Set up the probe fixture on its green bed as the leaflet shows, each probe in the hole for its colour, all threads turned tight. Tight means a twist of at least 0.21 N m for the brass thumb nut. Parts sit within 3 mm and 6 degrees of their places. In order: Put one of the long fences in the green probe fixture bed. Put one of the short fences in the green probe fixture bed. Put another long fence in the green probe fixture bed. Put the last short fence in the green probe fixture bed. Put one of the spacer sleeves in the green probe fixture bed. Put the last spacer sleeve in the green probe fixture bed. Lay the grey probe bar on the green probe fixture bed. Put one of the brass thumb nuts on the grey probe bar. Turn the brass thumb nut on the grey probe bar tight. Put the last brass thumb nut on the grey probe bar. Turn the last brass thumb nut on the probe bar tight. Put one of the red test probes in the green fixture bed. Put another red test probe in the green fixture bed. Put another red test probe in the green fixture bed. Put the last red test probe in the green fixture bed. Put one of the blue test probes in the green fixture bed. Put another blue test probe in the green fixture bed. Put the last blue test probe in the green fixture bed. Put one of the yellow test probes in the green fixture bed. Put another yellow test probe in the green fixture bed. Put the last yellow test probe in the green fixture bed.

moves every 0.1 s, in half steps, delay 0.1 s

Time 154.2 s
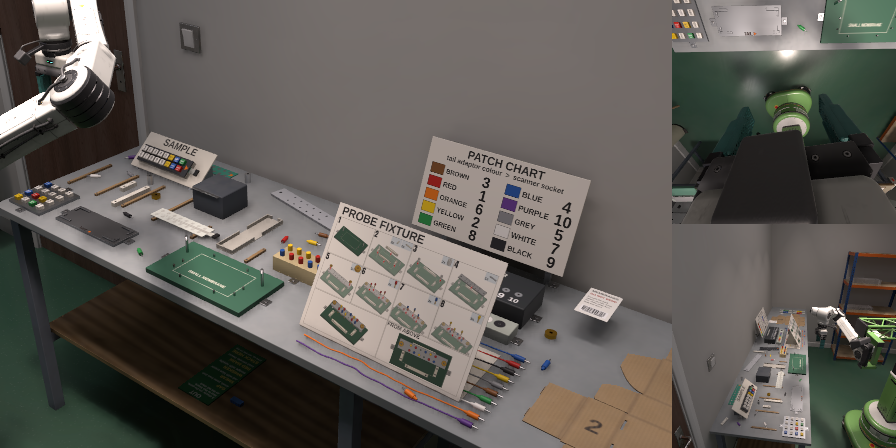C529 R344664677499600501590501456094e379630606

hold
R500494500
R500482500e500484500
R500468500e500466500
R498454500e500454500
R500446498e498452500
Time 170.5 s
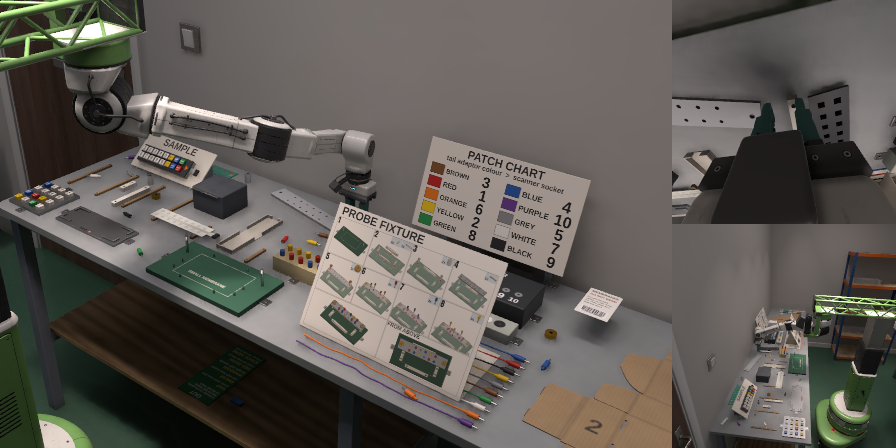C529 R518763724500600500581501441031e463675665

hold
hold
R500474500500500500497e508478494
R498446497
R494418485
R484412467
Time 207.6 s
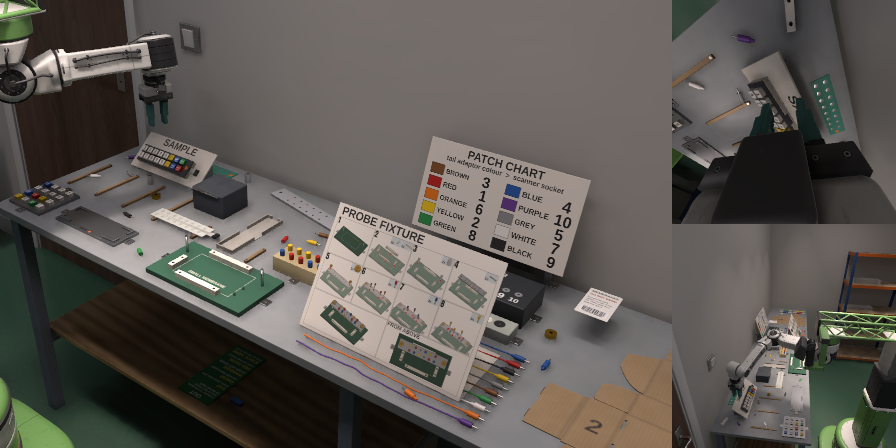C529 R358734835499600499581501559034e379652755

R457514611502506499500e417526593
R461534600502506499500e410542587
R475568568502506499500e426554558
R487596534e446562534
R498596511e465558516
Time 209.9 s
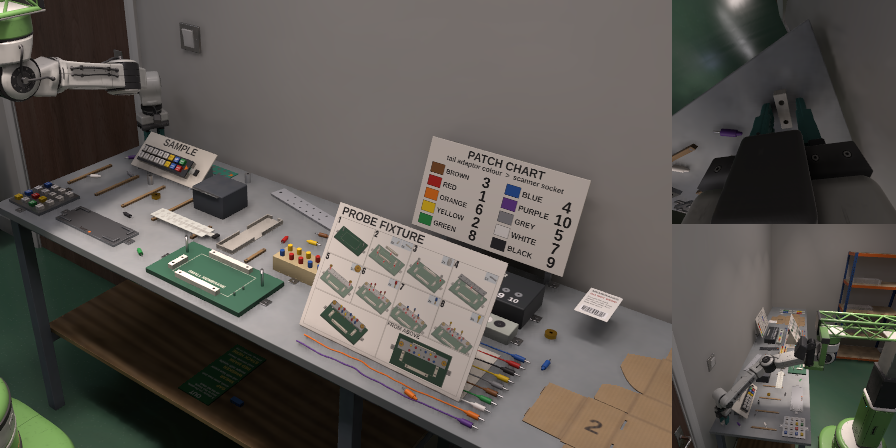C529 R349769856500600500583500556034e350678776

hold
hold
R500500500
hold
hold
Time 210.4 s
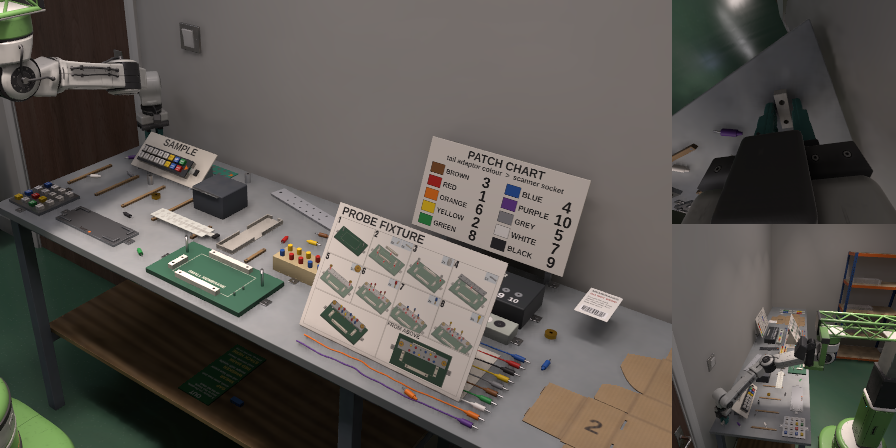C529 R349769856500600500583500556016e350678776

hold
hold
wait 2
R500470500
R500438500e530456493
R502402499e540436491
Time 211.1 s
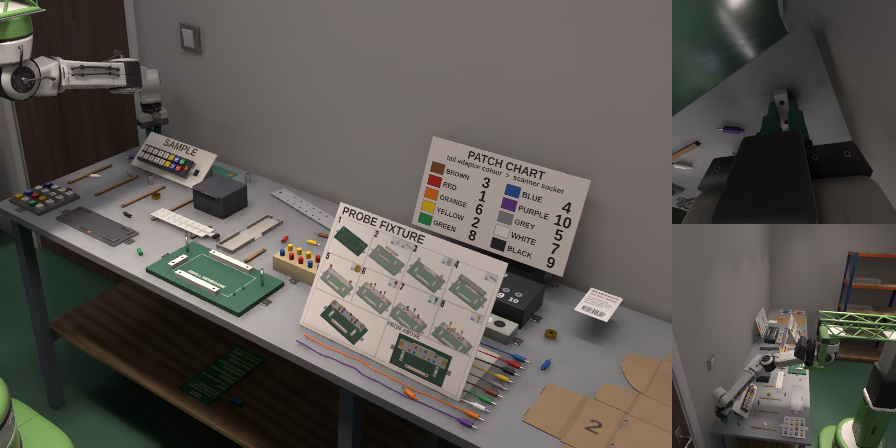C529 R349760856500600500583500556015e353674776

R502386496e542428487
R509380481498502501500e552422472
R518392460498506501500e563426457
R533428427500512500500e581442431
R543466399498516501500e589462408
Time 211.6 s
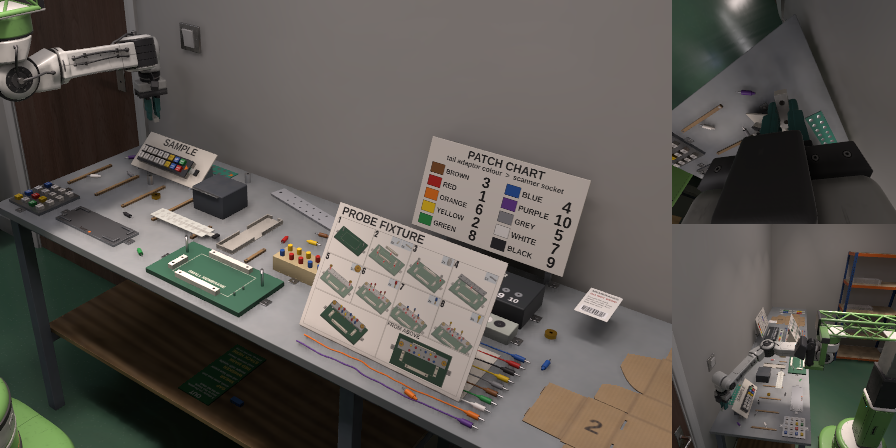C529 R353736848500600501585499552015e369655766

R550490385498518501500e586478398
R550498382498518501500e577482395
R551504379498520501500
R552502381498520501500e558484389
R552502381498518501500e547482392
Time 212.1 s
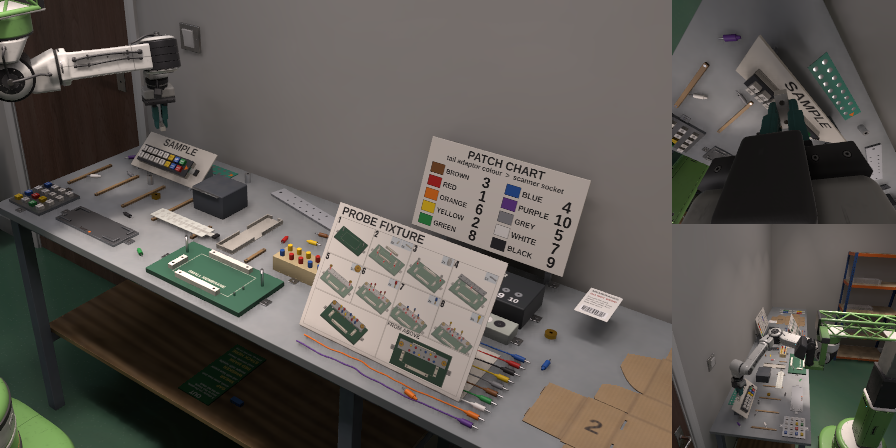C529 R366735818500600500593500537015e389650738

R551500384500518500500e539478387
R550500382500520500500e531482386
R550500382498520501500e525486381
R551500384498518501500e516486382
R550500385498518501500e507484384
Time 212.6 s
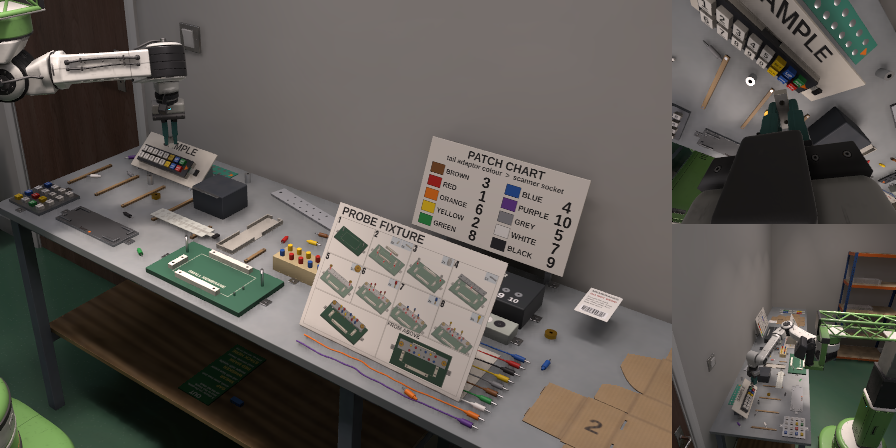C529 R381735784500600500598500519015e397645707

R550502385500518500500e499486382
R551498384500518500500e491482385
R550500382498520501500e483484389
R550500385500520500500e476484392
R551500384499518498500e470486394
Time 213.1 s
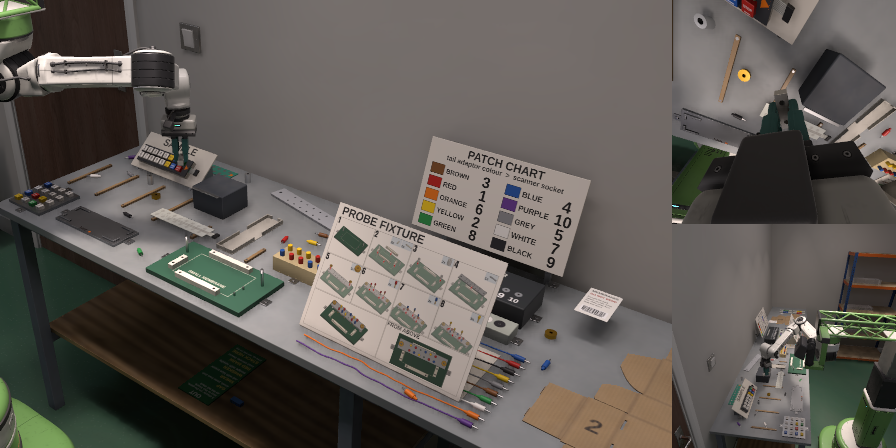C529 R395735753500600501600500501015e394641677

R551498384499518498500e464482400
R551500384498518501500e460486408
R550500385500518500500e456484416
R551500384500520500500e454484422
R551500384500520500500
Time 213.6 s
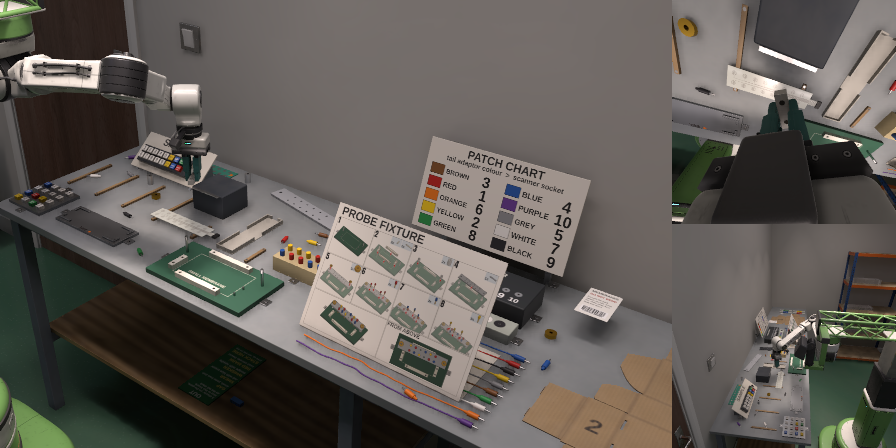C529 R407735725500600500599500486015e383637652

R551500384500518500500
R550500385499518498500
R550500385497520500500e459488453
R551500384498520501500e465494461
R551498384500518500500e467500465
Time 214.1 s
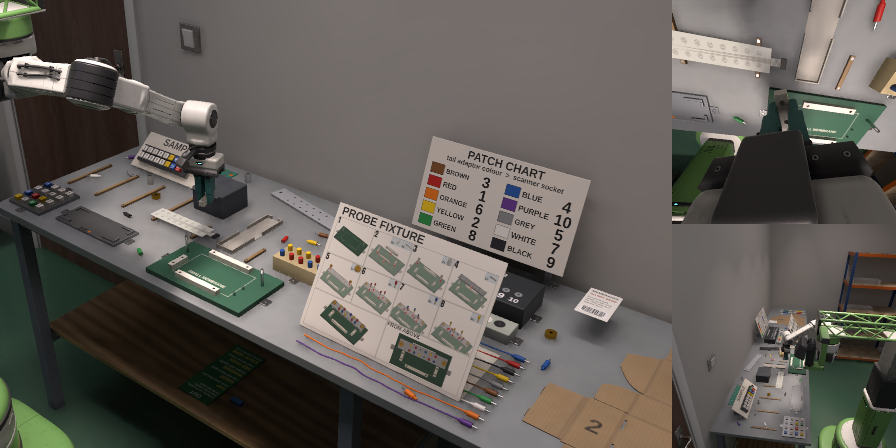C529 R421735694499600500595501469015e371635637

R551500384500518500500e468504466
R550500385499518498500e473506473
R551500384499520498500e480510480
R551498384500520500500e487516485
R551500384500518500500e492522489
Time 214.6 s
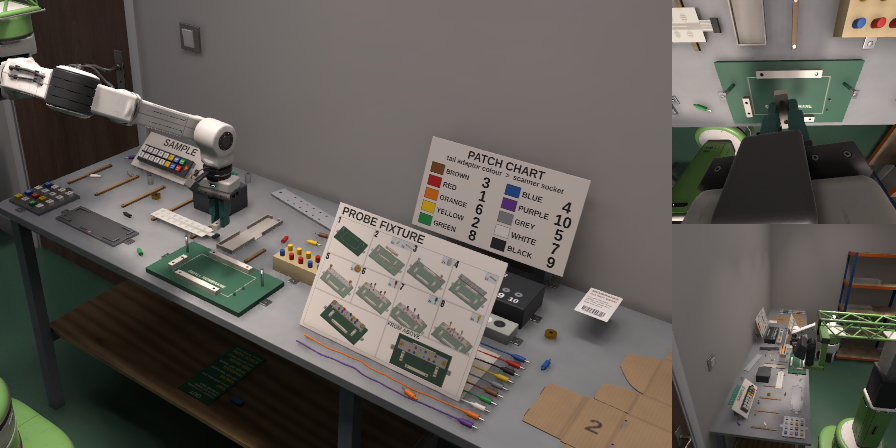C529 R435735663499600501588501453015e365638630

R551508386499518498500e498530494
R547522392497518500500e510540503
R536554420498514501500e515554511
R522586452499508498500
R510596480
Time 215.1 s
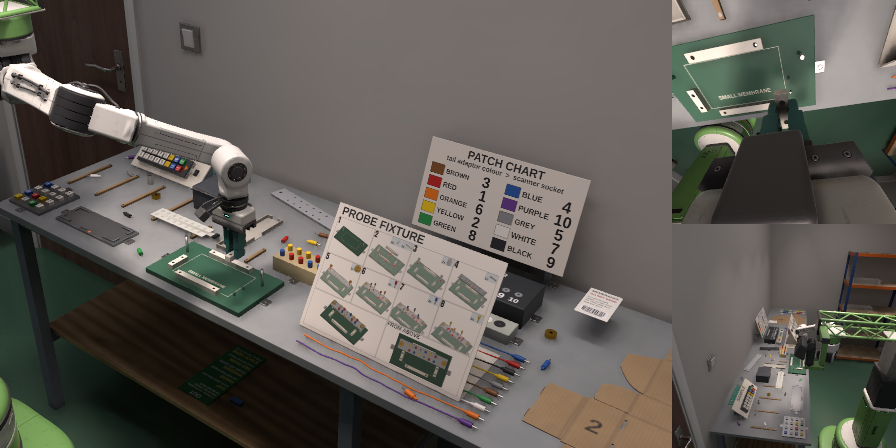C529 R445746640499600501581501442015e367651631

R504584495499500498500
R500562503e516538515
R500542503e511524512
R501520502
hold
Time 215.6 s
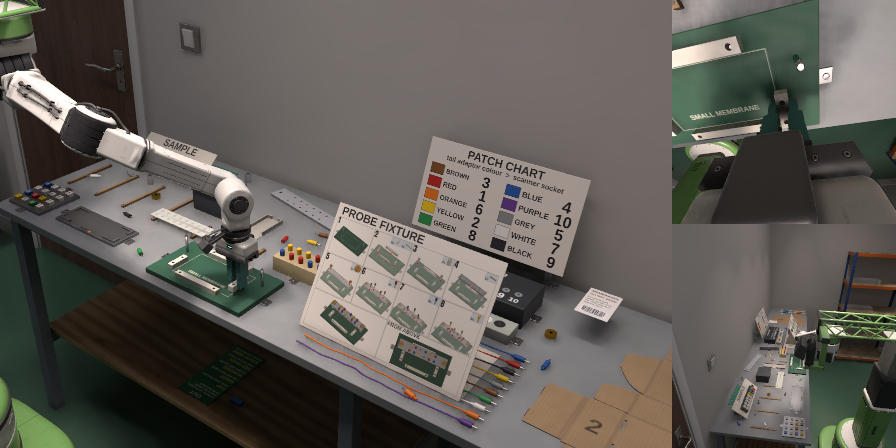C529 R445761639500600500581500442015e370661634

hold
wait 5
R498508501
R500516503
R500520503
R500516500
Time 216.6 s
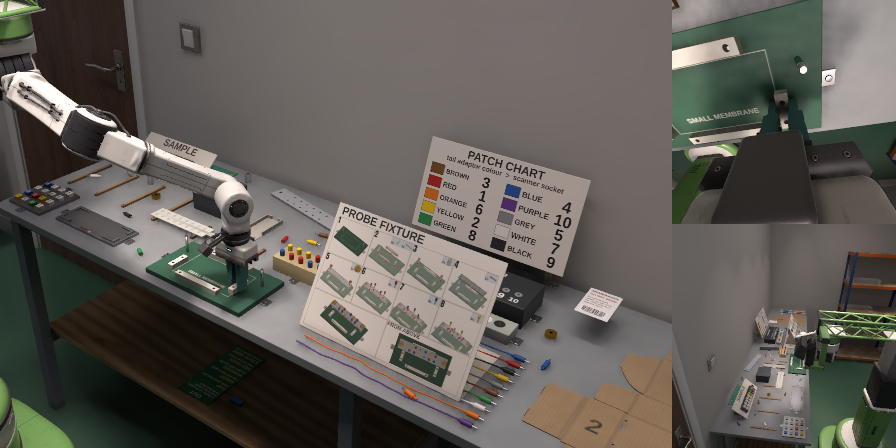C529 R445763639500600500581500442015e370663635

R499510498
hold
hold
R498500501500500500513
hold
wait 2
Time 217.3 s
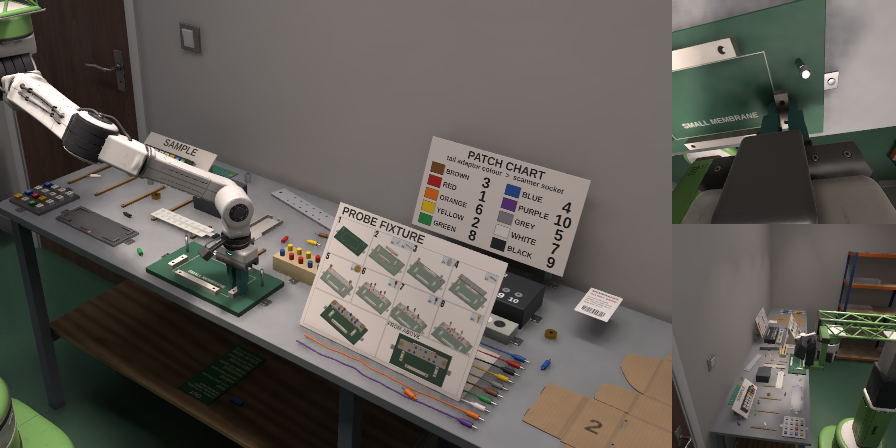C529 R445765639500600500581500442021e370664635

hold
hold
hold
hold
R500472500500500500510
R501440502
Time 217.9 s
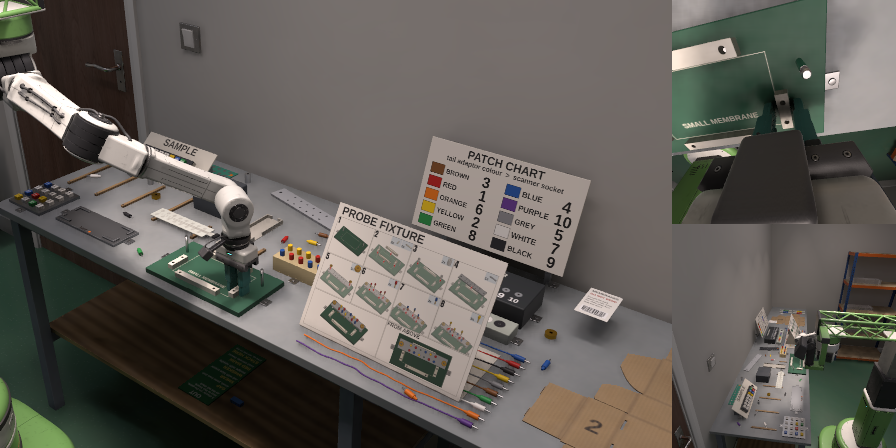C529 R445763640500600500581500442028e370663634

R501410509e491436484
R498402528e493426487
R494424564502500499500e500436497
R493460599504500499500
R492484622504500499500
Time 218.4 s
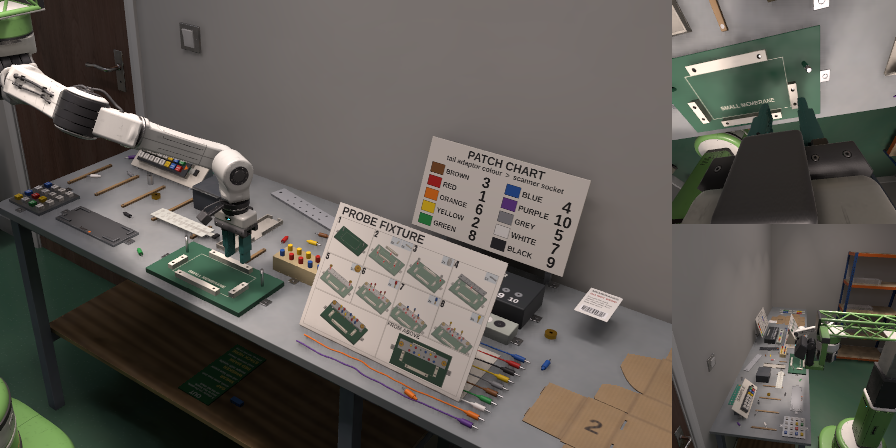C529 R444744652501600501581500442038e369648633

R492494625503500498500
R492500625505500496500e528492529
R492500625e529492533
R492498625505500496500e533494538
R492500625e532500541
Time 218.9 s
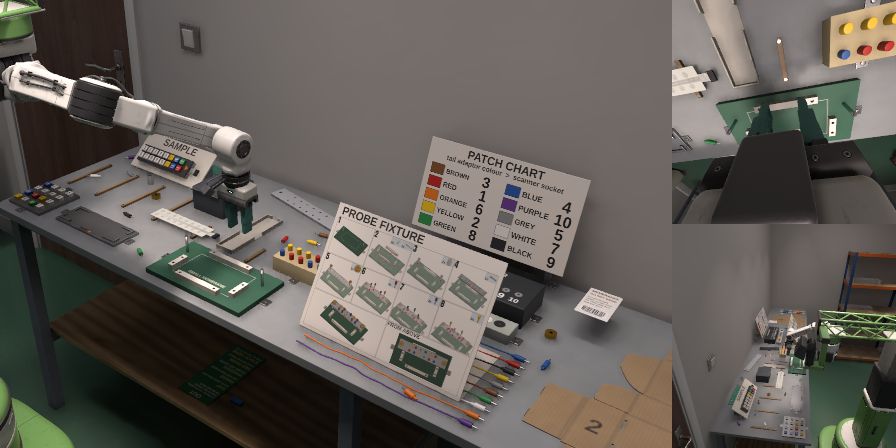C529 R442743685503600504581500441038e376645641

R492500622504500499500e538504549
R492500625506500498500e538504552
R492498625505500496500
R492500625503500498500
R492500625503500498500
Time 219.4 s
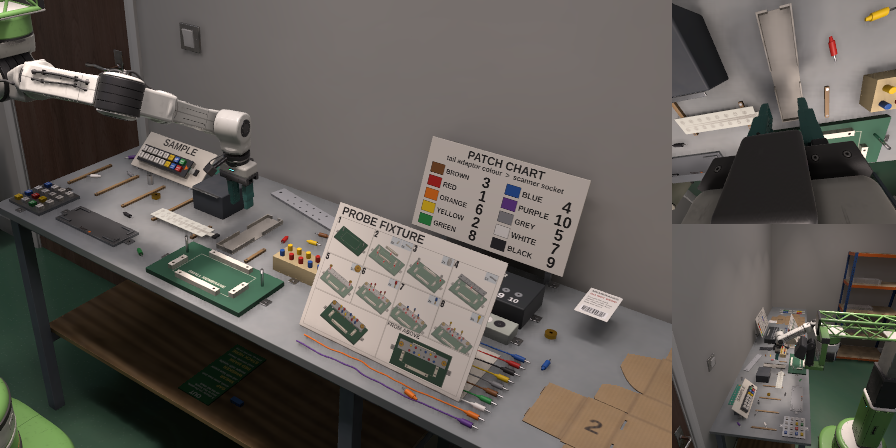C529 R440743721505600508581500441038e386647655

R492500625505500496500e534514567
R492498625505500496500e531510574
R493498624505500496500e529510578
R490500623e527518582
R493494624505500496500e523512587
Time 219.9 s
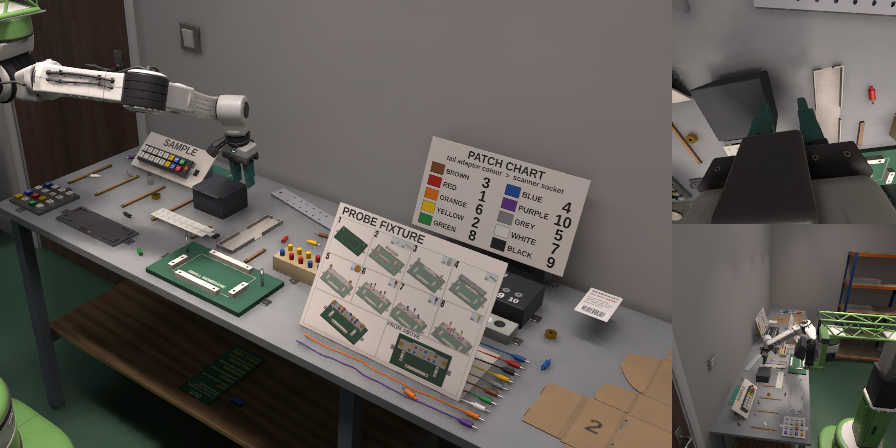C529 R438743751508599511581500441038e394651675

R492500625
R492500625505500496500
R490498623505500496500e510516599
R491500620505498496500e505516602
R493512616e497526601
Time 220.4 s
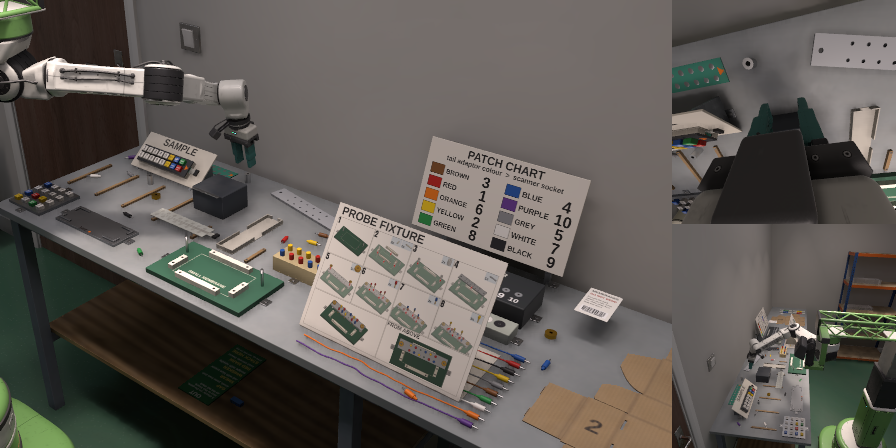C529 R435743787510598515581500442038e397655701

R494530604503500498500e490536591
R495550568e488538568
R498562531
R500556507502500499500
R501538502
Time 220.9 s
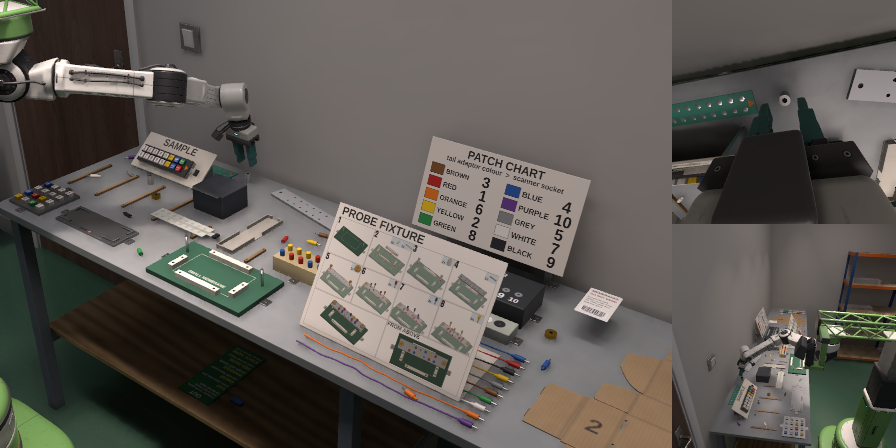C529 R434755799511598516581501442038e395665717

R500518500
hold
hold
hold
hold
R500518497
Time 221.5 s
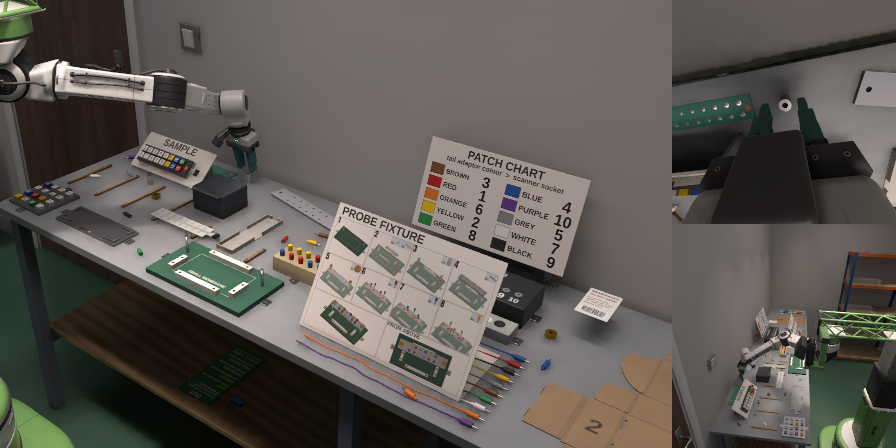C529 R434758799511598516581501442038e394667718

R499534496
R498538497
R499528498
R500516500
R500504500
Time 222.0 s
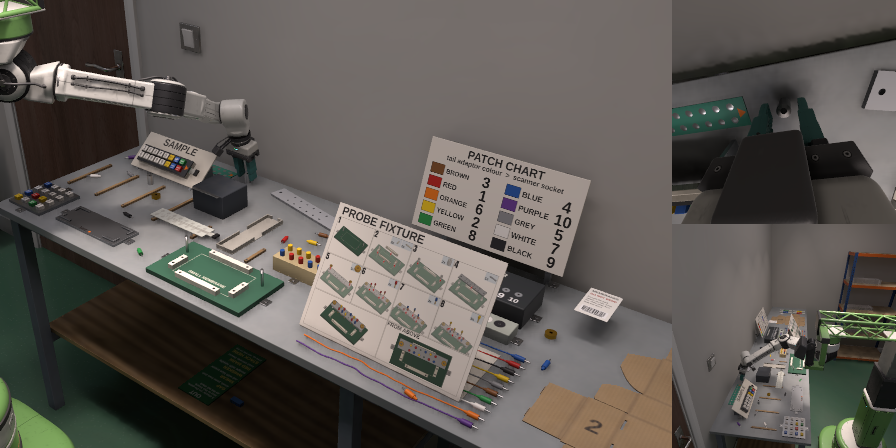C529 R434766799511598516581501442038e393672719

hold
hold
R502500499499500498471
hold
R500498500500500500500
hold
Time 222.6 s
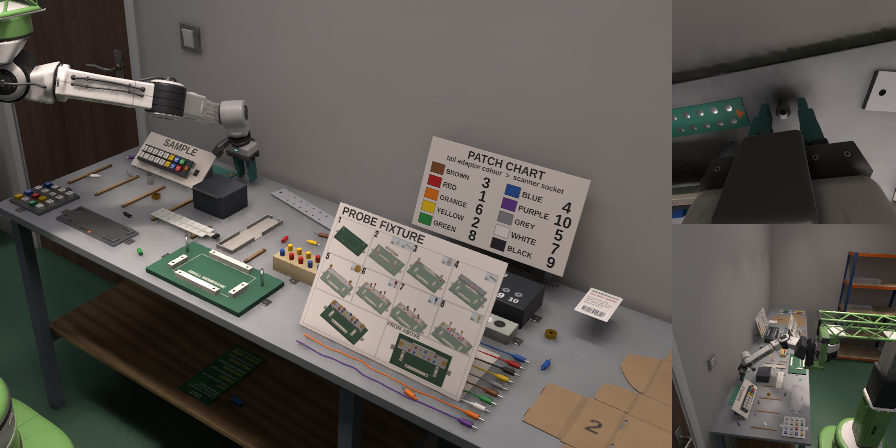C529 R434766799512598516581500442038e393672719

hold
hold
hold
hold
hold
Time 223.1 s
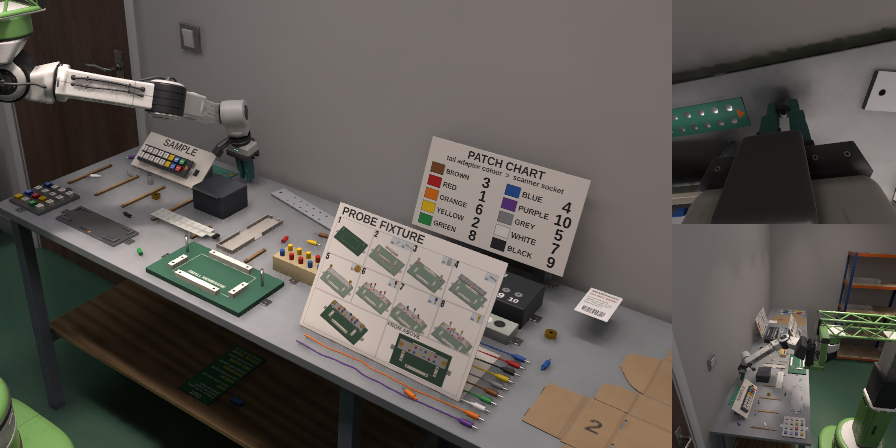C529 R434765799511598516581500442018e393672719

hold
R500472500e505476494
R500442500e511456487
R500408497e515440479
R496396491e515434469
R489404461e515432442
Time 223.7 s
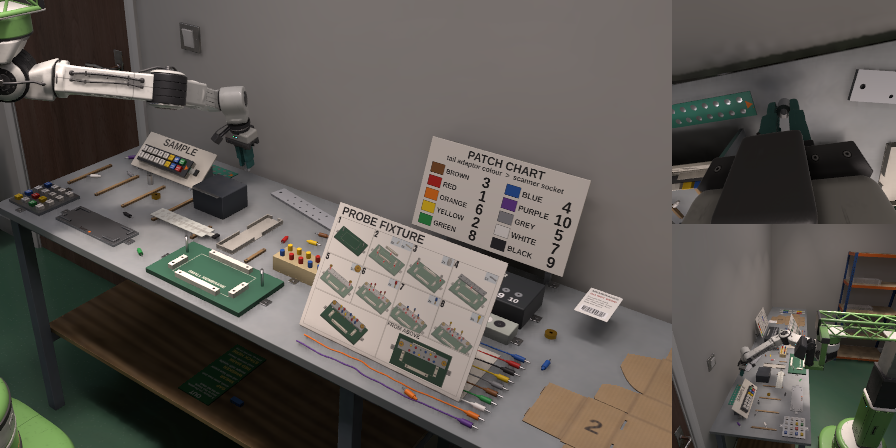C529 R434749798512598516581500442018e396661714

R482428427e511442410
R476462399e507456391
R471488385e499472382
R470500381e490478384
R470500381e482482387
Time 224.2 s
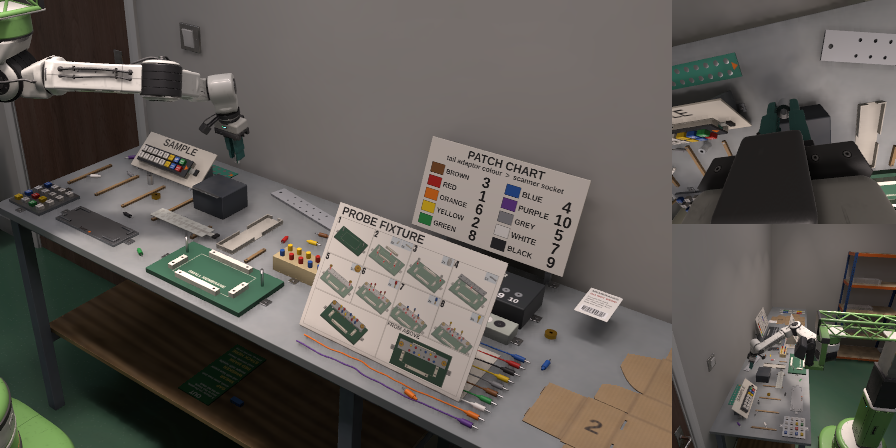C529 R428739773512598516581500442018e396650687

R469502379e475480390
R468502380
R469500382
R470500381e456482401
R471500382e449478406
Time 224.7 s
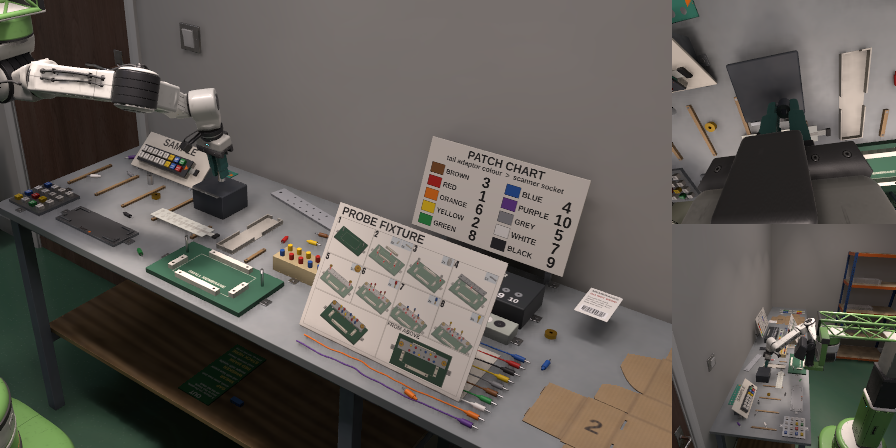C529 R420739741512598516581500442018e387645658

R471500382e441478405
R469502382e435482411
R470498381e430476417
R470502381e425476421
R471500382e421474429
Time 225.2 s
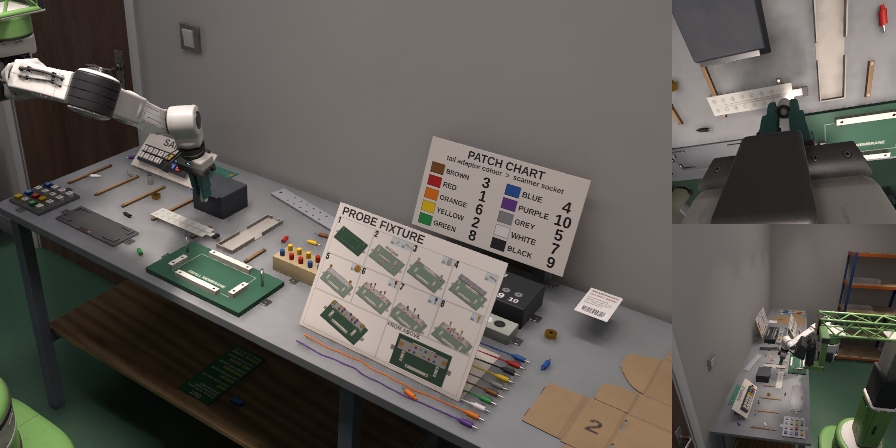C529 R412739710512598516581500442018e369639634

R471500385e423472438
R472504394e429476450
R479516416
R486532443
R494536472
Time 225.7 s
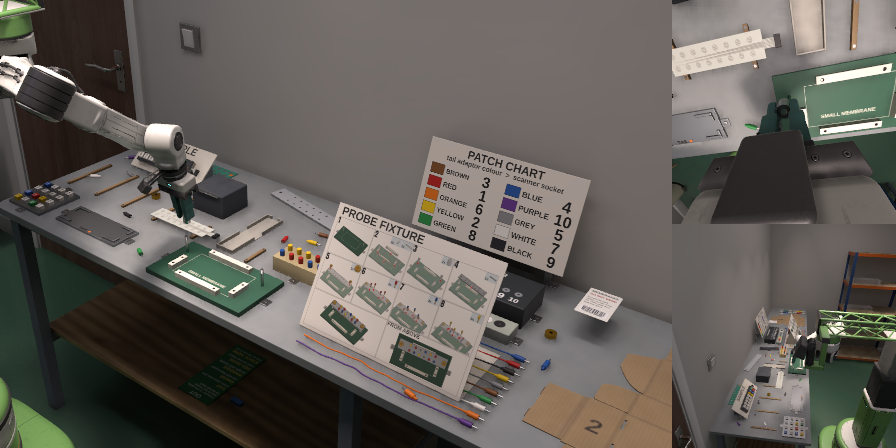C529 R406744685511598516581500442018e353636622

R497532492
R500518500
hold
hold
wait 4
R501508502
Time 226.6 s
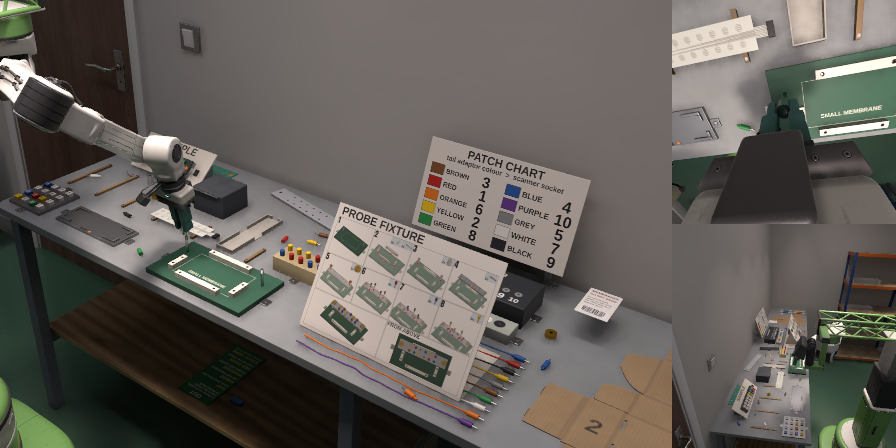C529 R406747684512598516581500442018e353640621

R501516502
R500522503
R498520501
R500518500
R499516498
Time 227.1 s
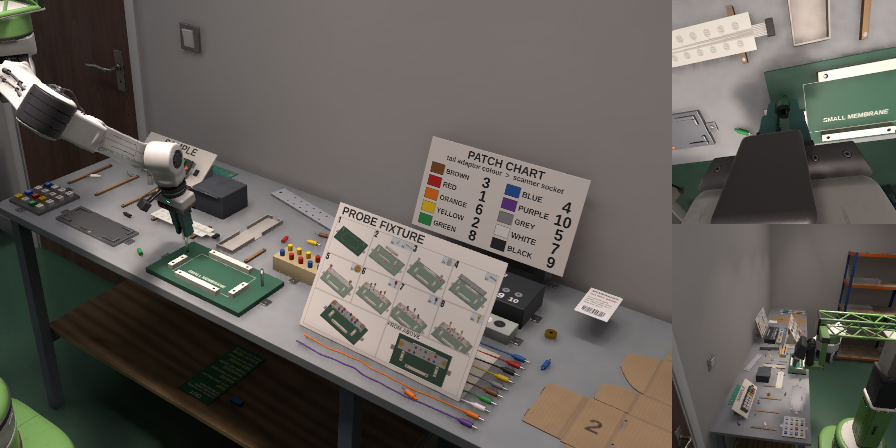C529 R406752685511598516581500442018e354645621

R500510500
hold
hold
hold
R500512500
R500524500
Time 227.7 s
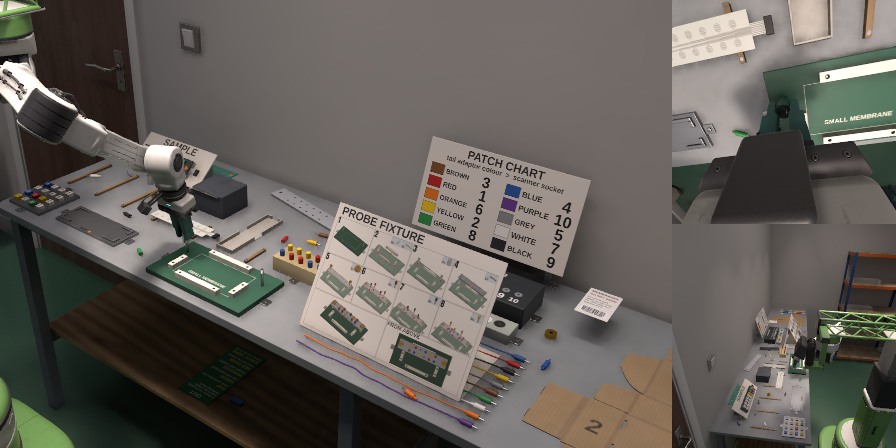C529 R406753685512598516581500442018e354647621

R500530500
R500530500
R500526500
R500518500e496524498
R500508500e496518498
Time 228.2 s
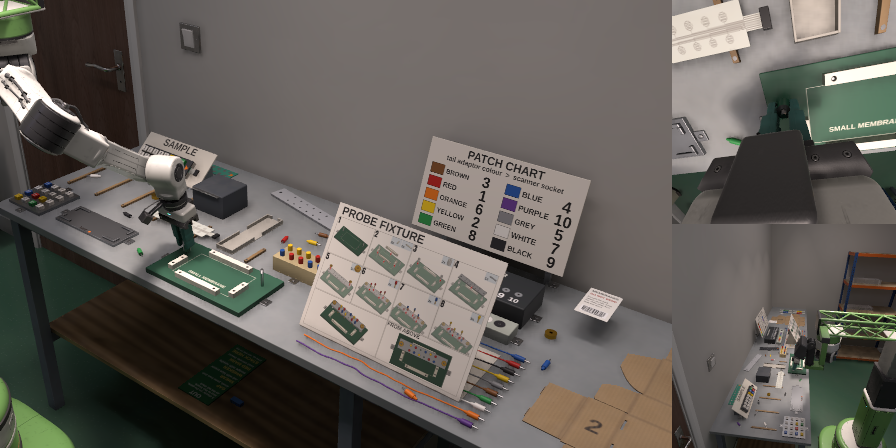C529 R406761685511598516581500442018e354654621

hold
hold
hold
R500500500500500500514
hold
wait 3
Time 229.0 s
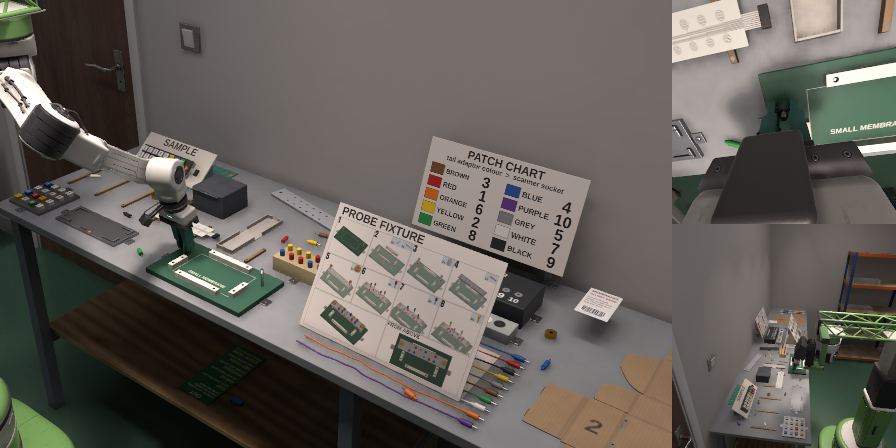C529 R406762685511598516581500442026e354655621

hold
hold
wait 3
R499474498500500500506
R498444501
R493418515
